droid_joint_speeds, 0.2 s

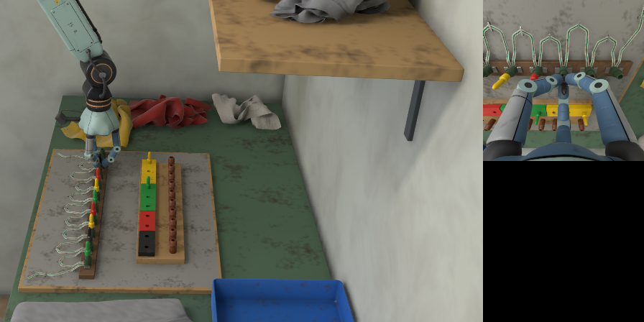R joints -13 36 110 -3 28 -43, 450 110 874, 1 0 -100, 51 86 0, 6, tips 0 -10 146, 10 6 146, -10 5 146. Torso joints 306. Base. Camera 556 -1575 1861, 13 86 -50, 99 -10 8

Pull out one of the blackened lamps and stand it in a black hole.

[0.01, -0.16, 0.00, 0.02, 0.16, -0.03, 0.93, 0.000, 0.003, -0.001, -0.005, -0.002, 0.000, 0.002, -0.002, -0.002, 0.000, 0.000, 0.000, 0.00]
